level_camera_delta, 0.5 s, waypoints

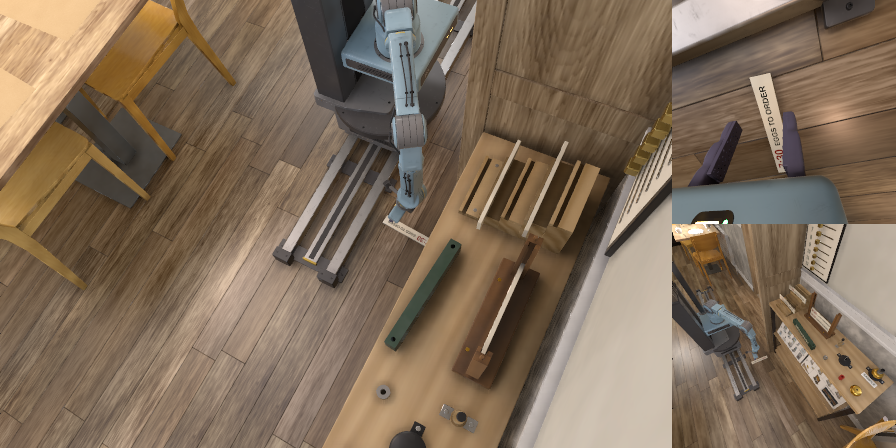R -47 1923 851, -25 95 16, 56 1 83, 50. Base. Camera 2021, -14 91 38, 99 15 0

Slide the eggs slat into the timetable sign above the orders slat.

R486586491500500501500 B500500500
